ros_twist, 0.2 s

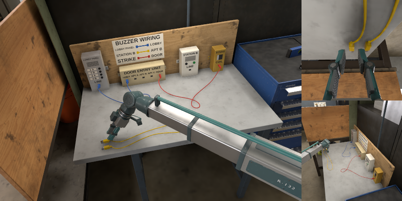R 609 684 45, -6 61 -79, -100 -10 1, 26. Base. Camera -100 530 824, 76 -6 -65, -16 -98 -9

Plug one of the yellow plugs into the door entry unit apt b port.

twist: {linear: {x: -0.005, y: 0.042, z: -0.057}, angular: {x: 0.00, y: -0.01, z: -0.01}}
gripper: {position: 0.026}
cmd_vel: {linear: {x: 0.000, y: 0.000}, angular: {z: 0.00}}
